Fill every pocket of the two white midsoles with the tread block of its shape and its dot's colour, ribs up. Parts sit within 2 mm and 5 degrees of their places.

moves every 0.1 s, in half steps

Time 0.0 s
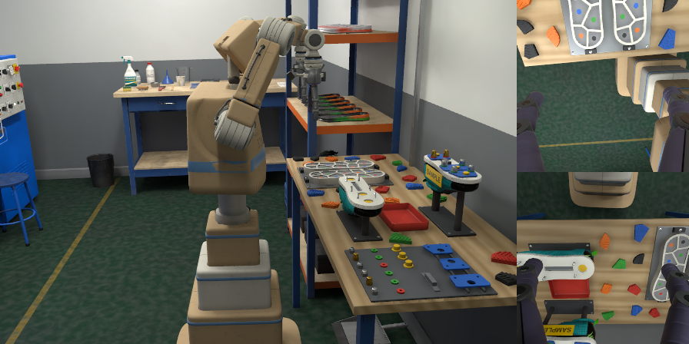C518 R543581653500600500498500600126t500426646i500574647e512517604 L542582744500600500502500400126t500575646i500426647e488516756

R498498498 L498498498
R498492496e502498506 L498490498
R496478496e509488509 L498476498e502480500
R496462498e511476513 L496460496e502464500
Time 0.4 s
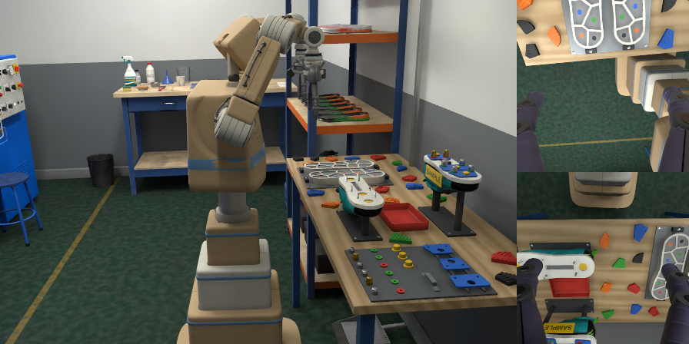C518 R543578653500600500498500600126t500426646i500574647e512516604 L542579744500600500502500400126t500575646i500426647e488514756

R498454498e507468515 L496452496e502456500
R498456498e505464510 L498454498e504456502
R498468496e504472506 L498468498e504468502
Re500486504 L500484496e504484502
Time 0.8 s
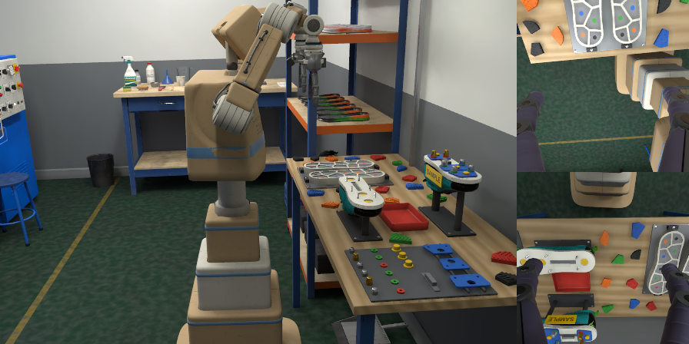C518 R544570653500600500498500600126t500426646i500574647e513508606 L542571744500600500502500400126t500575646i500426647e488505756

hold
L498496498
hold
hold
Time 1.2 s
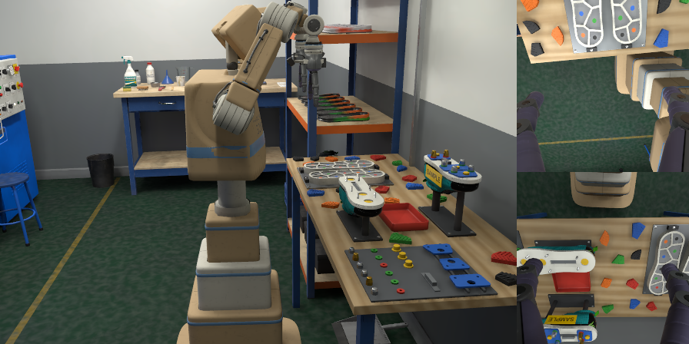C518 R544570653500600500498500600126t500426646i500574647e513508606 L542571744500600500502500400126t500575646i500426647e488505756

R502484494t500504500i500496500
R513478487500498500500t500512500i500488500e476490506
R536500471500490500500t500512500e501494484
R558528451500482500500t500510499i500490499e535506465
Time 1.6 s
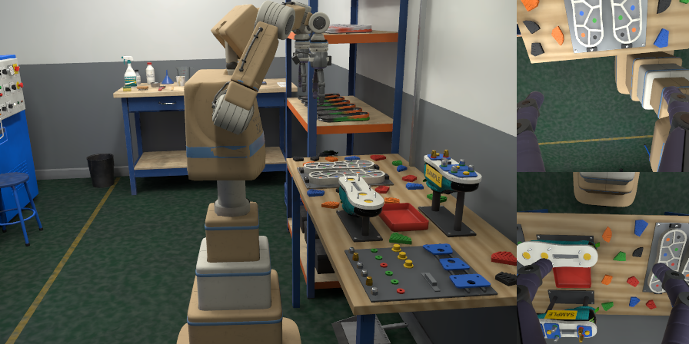C518 R549569649499600499493500600108t500438646i500562647e511506605 L542571744500600500502500400126t500575646i500426647e488505756

R578548440502466500500t500507500i500489500
R585556435502448498500t500505500i500489500
R587558431500432498500t500505500i500488500
R581556430500424498500t500506500i500489500
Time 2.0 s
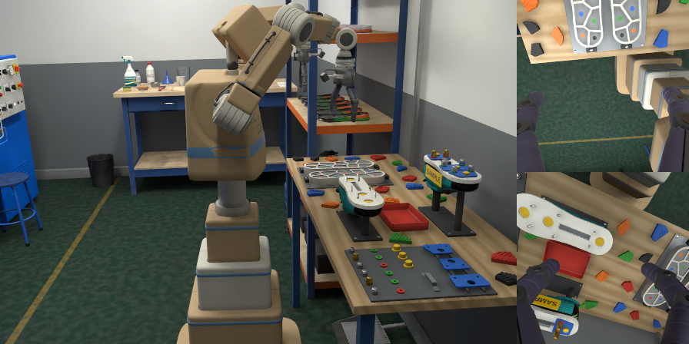C518 R566580637499600500459500591090t500444646i500551647e523510596 L542571744500600500502500400126t500575646i500426647e488505756

R576558424500420498500t500507500i500488500
R574558418502420498500t500508500i500488500
R570558414502420498500t500508500i500495500e543534465
R563558409500420496500t500508500i500495500e549542460
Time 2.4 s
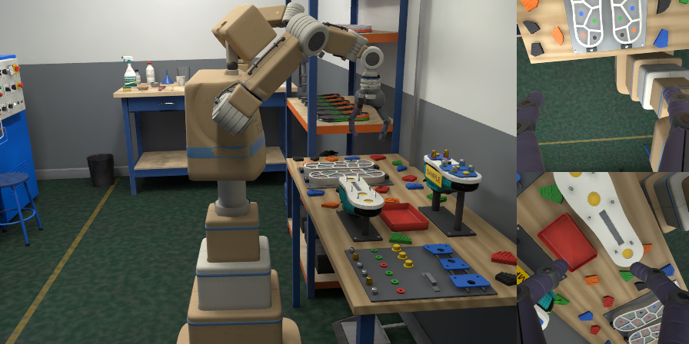C518 R585595617499600501411499545066t500455646i500538647e531516589 L542571744500600500502500400126t500575646i500426647e488505756

R557558403500420496500t500508500i500496500e547546456
R551558400500420498500t500509500e541548455
R546558398500420498500t500507499i500487498e537550457
R541556403500422498500t500504500i500499500e535552461
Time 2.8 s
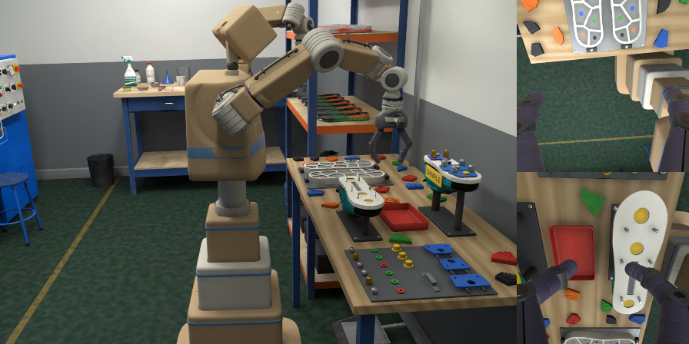C518 R596609596499600501401499487048t500465646i500530646e540525578 L542571744500600500502500400126t500575646i500426647e488505756

R536562415500426498500e534556467
R527570436500432498500e530558474
R517590457498430498500e530570478
R508610473498428498500e531582480
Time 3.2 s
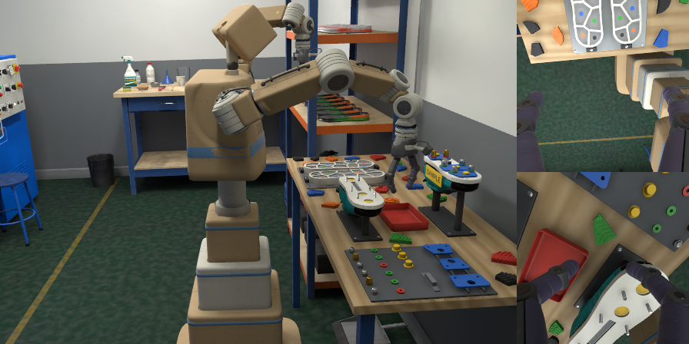C518 R602627584499600500422499438051t500465646i500533647e547539572 L542571744500600500502500400126t500575646i500426647e488505756

R503618486500438498500e527588484
R502612494500454498500e523592492
R500600496500470498500e520586498
R498582498500484498500e511574507
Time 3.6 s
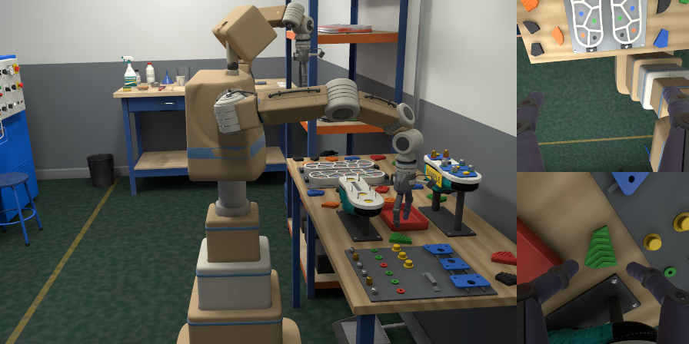C518 R603651582499600499444499417051t500465646i500534647e552558570 L542571744500600500502500400126t500575646i500426647e487505756

R498558498e505556510
R496538500e501542508
R496518500
hold
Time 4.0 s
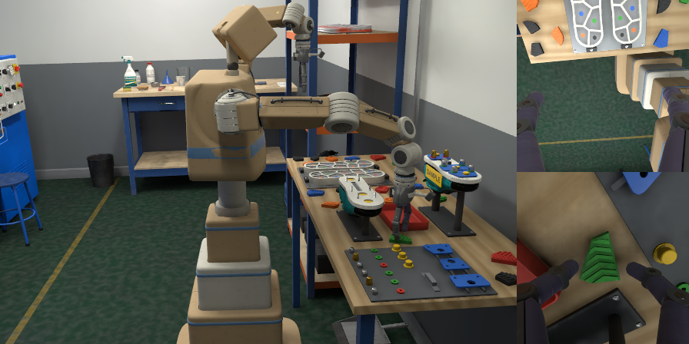C518 R603659582499600499445499416051t500466646i500534647e553566570 L542571744500600500502500400126t500575646i500426647e487505756

hold
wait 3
R494496498
R494494498
hold
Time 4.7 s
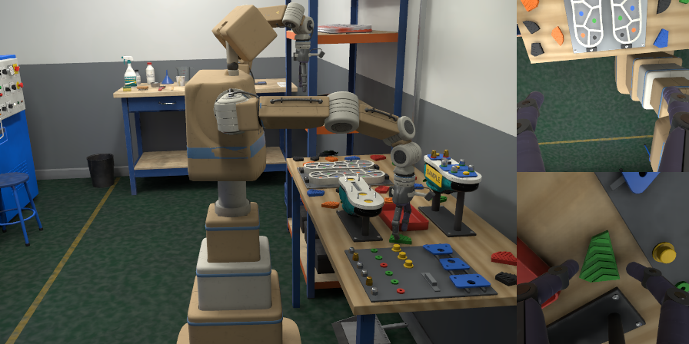C518 R602658582499600499445499416051t500466646i500534647e553566570 L542571744500600500502500400126t500575646i500426647e488505756

hold
R498502500
R500506502502500500500
R500510502
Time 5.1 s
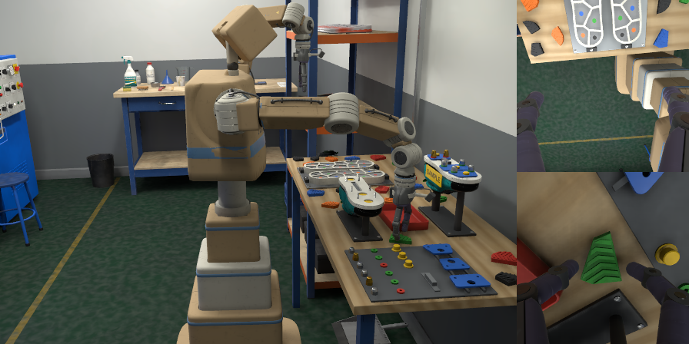C518 R603660582499600500445500416051t500466646i500534647e553567571 L542571744500600500502500400126t500575646i500426647e488505756

R498514498e499524512
R496514498e499524510
R496514498
hold
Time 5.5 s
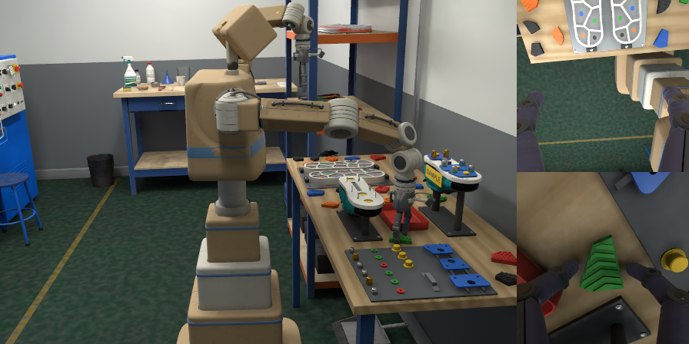C518 R603663582499600500445500416051t500466646i500534647e553570572 L542571744500600500502500400126t500575646i500426647e488505756

R496500498
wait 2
R496500498
R496504498
R496506500
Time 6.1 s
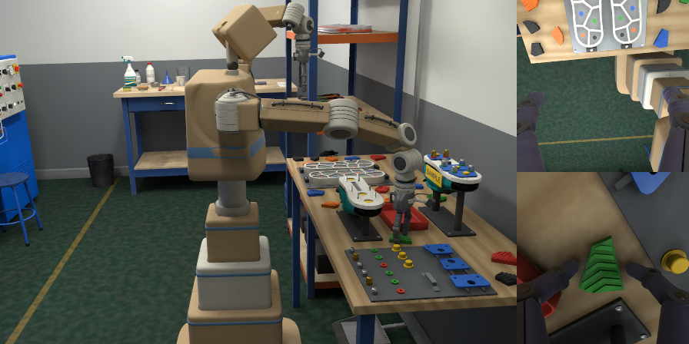C518 R603663582499600500445500416051t500465646i500533646e553571572 L542571744500600500502500400126t500575646i500426647e488505756

R496510500
hold
hold
R494502498
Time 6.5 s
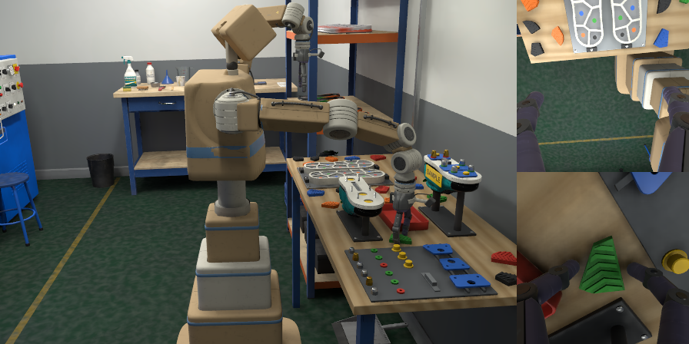C518 R603663582500600500445500416051t500466646i500534646e553571573 L542571744500600500502500400126t500575646i500426647e488505756

R494494498t500499500
R496492498
hold
hold
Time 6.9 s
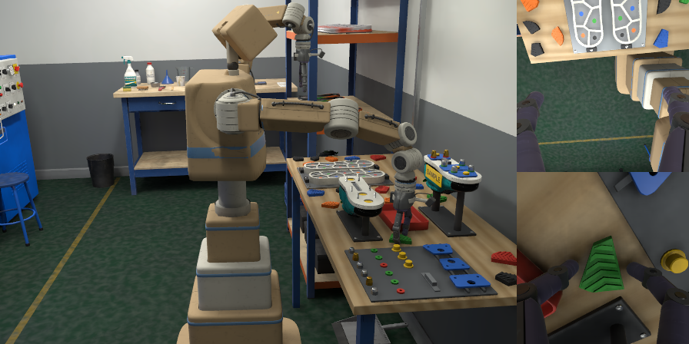C518 R603663582499600500445500416052t500465646i500534647e553570572 L542571744500600500502500400126t500575646i500426647e488505756

hold
Rt500505500i500495500
hold
Rt500505500i500495500
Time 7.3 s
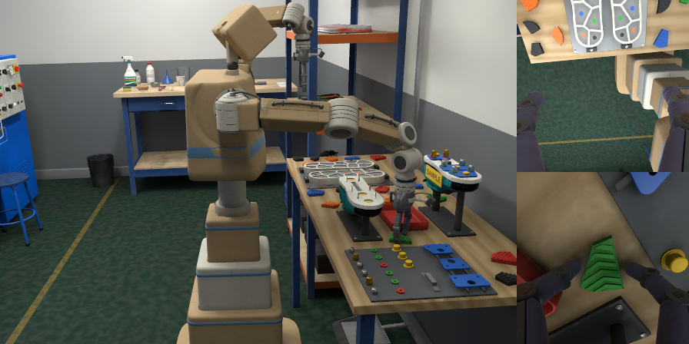C518 R603663582499600500445500416046t500469646i500531647e553570572 L542571744500600500502500400126t500575646i500426647e488505756

Rt500505500i500495500
Rt500505500i500495500
Rt500505500i500495500
Rt500501500i500494500
Rt500502499i500495498
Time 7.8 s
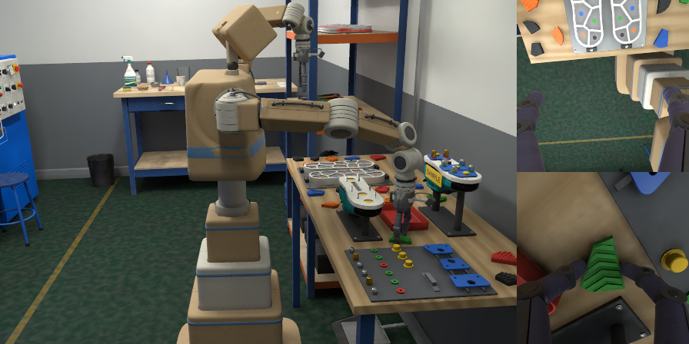C518 R603663582499600500445500416036t500474646i500526647e553570572 L542571744500600500502500400126t500575646i500426647e488505756

Rt500505498i500492497
hold
Rt500507498i500492498
hold
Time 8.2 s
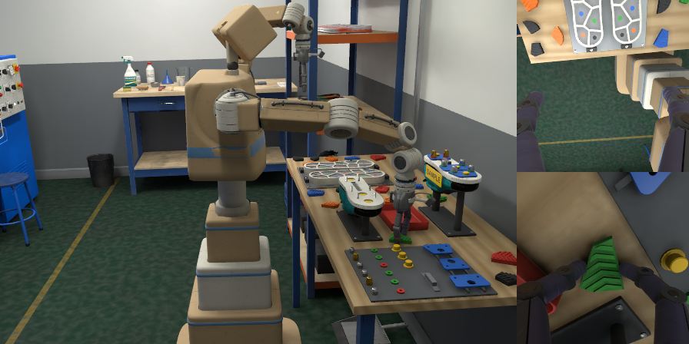C518 R603663582499600500445500416034t500474646i500525646e553570572 L542571744500600500502500400126t500575646i500426647e488505756

hold
Ri500491498
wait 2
R494472498t500507499
R494442498i500490498
